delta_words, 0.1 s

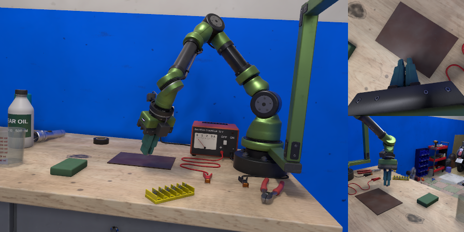R -67 199 826, -26 90 34, 79 0 61, 7. Camera 1157, 1 11 99, 100 -7 0

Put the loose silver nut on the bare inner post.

R right 11 up 5 near 51 ccw 8 close 2
